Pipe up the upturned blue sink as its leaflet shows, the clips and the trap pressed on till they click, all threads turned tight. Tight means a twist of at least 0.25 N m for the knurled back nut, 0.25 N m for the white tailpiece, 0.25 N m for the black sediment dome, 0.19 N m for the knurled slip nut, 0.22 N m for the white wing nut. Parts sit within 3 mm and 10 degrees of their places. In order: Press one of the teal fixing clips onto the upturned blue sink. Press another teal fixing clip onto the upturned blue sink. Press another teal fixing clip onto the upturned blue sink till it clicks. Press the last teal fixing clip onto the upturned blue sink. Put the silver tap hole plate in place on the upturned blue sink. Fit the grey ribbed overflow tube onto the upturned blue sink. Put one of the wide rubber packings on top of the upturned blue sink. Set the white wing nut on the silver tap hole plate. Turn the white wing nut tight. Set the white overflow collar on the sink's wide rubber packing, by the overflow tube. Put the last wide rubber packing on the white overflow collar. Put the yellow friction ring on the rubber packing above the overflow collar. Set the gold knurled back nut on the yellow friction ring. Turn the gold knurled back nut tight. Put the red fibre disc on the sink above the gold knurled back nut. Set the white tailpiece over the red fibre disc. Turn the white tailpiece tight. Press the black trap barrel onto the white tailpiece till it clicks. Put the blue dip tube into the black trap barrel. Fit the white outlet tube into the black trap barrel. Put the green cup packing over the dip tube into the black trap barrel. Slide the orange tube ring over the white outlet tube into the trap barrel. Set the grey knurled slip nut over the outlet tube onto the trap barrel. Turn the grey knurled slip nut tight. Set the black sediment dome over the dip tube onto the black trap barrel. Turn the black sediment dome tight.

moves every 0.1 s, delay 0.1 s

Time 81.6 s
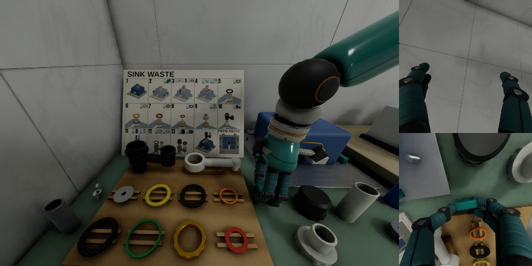C527 R537566308493600501488500401033t500475646i512527647m488522646e607472313 L465344283423509564521597511126t500575645i512426647m488426647e496412244 E473529

Rt500529486i500475491m500481492
Rt500525488i500473490m500486494
Rt500524490i500467489m500491497
Rt500521491i500465488
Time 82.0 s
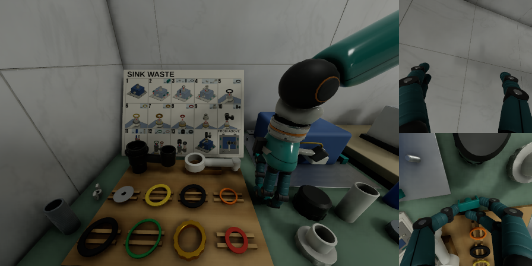C527 R537566308493600501488500401019t500482643i512531647m488504639e607472313 L465344283423509564521597511126t500575645i512426647m488426647e496412244 E473529

Rm500498500
Rt500521491i500464487
R500500500
R500497501
R500493502
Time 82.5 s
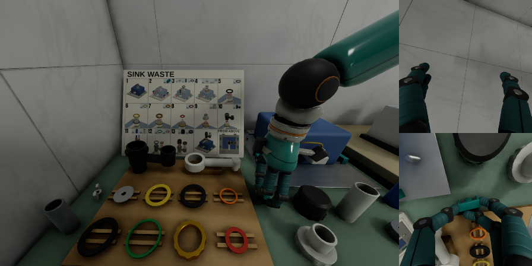C527 R537566308493600501488500401018t500482643i512531647m488503639e607472313 L465344283423509564521597511126t500575645i512426647m488426647e496412244 E473529

R501485509500501500500
R503478517
R505472527500502500500
R507468536500503499500
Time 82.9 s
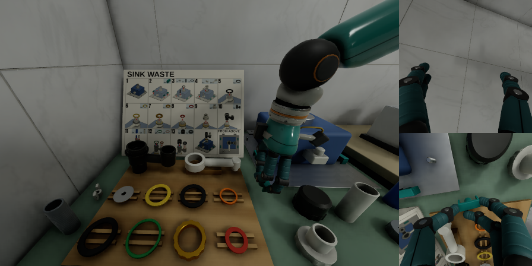C527 R538557315493600501486500401018t500482643i512531647m488503639e610465311 L465344283423509564521597511126t500575645i512426647m488426647e496412244 E473529

R507466543500503499500
R508467545500503499500
R508471547500503499500
R509474549500503499500
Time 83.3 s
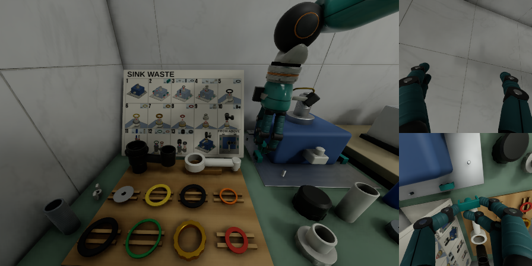C527 R542543334494600501482500402018t500482643i512531647m488503639e611457310 L465344283423509564521597511126t500575645i512426647m488426647e496412244 E473529

R509480551500503499500
R509487553500503500500t500521491i500463486m500498499e488499509
R509493553500503500500
R509496551500503499500
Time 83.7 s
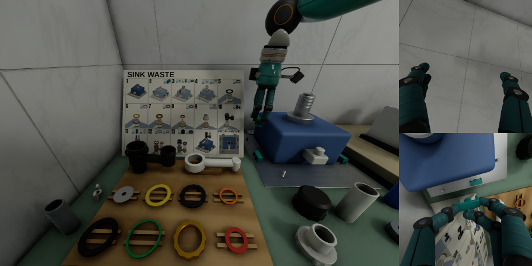C527 R545536358495600501477500403018t500482644i512531647m488502639e606457313 L465344283423509564520597511126t500575645i512426647m488426647e496412244 E473529

R508503541500503499500
R506506532501502499500
R504508519
R502508508
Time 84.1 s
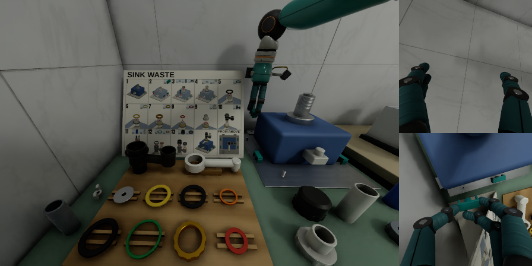C529 R547539367496600501475499403017t500482644i512531647m488501639e599461313 L464344279423509564521597511126t500575645i512426647m488426647e495412240 E473529

R501505502501501500500
hold
hold
hold
Rt500520492i500463485m500501500
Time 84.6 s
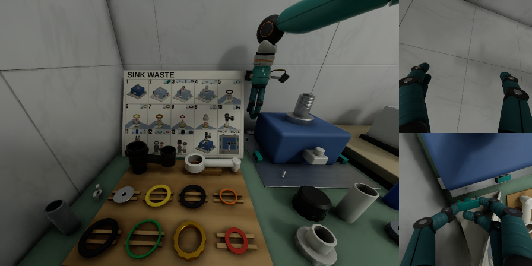C529 R547540368496600501474500403017t500482644i512531647m488501639e599462313 L464344279423509564521597511126t500575645i512426647m488426647e495412240 E473529

hold
Ri500464486m500501501
hold
R500501501
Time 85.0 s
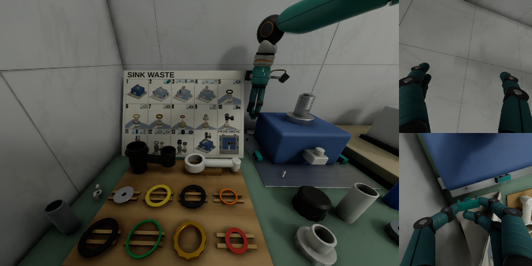C529 R547540368496600501474500403018t500481644i512530647m488502639e599462313 L464344279423509564521597511126t500575645i512426647m488426647e495412240 E473529

R499506501500499500500
R498514501499498501500
R498524502499498501500
R498531503499497501500
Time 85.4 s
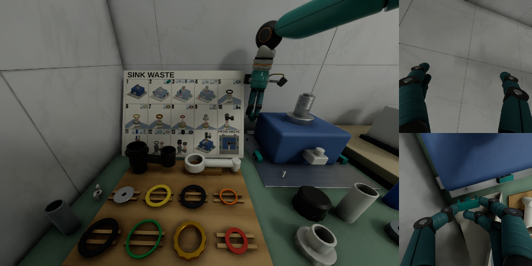C528 R547546368495600500476499403018t500481644i512530647m488502640e597465314 L464344279423509564521597511126t500575645i512426647m488426647e495412240 E473529

R499532502
R500530501500499501500
R500523500
R500514500
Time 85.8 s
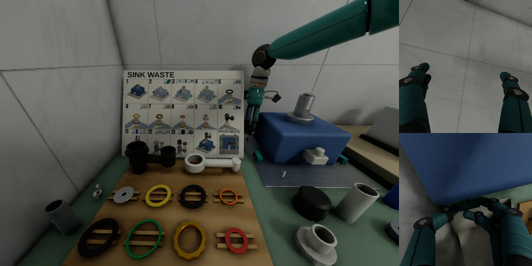C529 R546558369494600500478498402018t500481644i512530647m488502640e595472315 L464344279423509564521597511126t500575645i512426647m488426647e495412240 E473529

R500506500e498500501
hold
hold
hold
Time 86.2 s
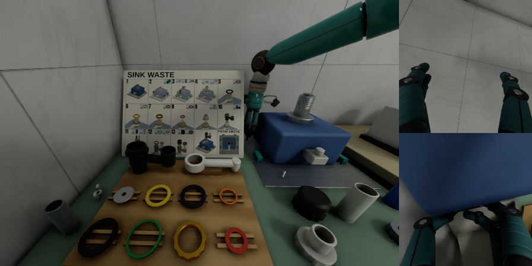C529 R546560369494600500478498402018t500481644i512530647m488502640e594472316 L464344279423509564521597511126t500575645i512426647m488426647e495412240 E473529

R500501500
R500504500
R500506500
R500505500
R500504500
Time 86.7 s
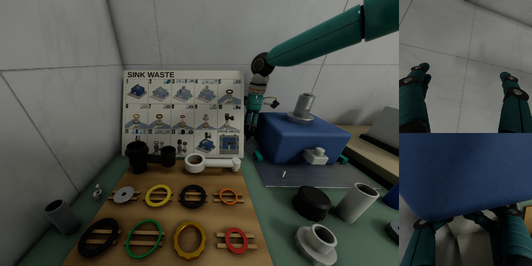C529 R546562369494600500478498402018t500481644i512530647m488502640e594473316 L464344279423509564521597511126t500575645i512426647m488426647e495412240 E473529

R500505500t500520492i500465486
R500506500i500464485m500499499
R500500500
R501499500
